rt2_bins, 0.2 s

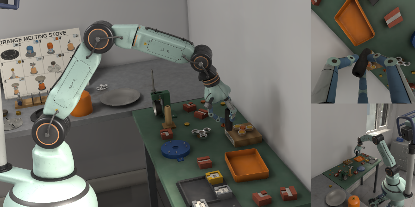R 263 -553 169, 17 -29 -94, 52 84 -17, 23, tips 0 -20 145, 17 9 145, -16 9 145. Base. Camera -1299 -1098 1050, 79 42 -44, 43 -90 -9

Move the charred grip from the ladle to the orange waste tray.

0 110 103 107 128 129 117 241 128 128 128 128 128 128 128 128 128 128 128 128
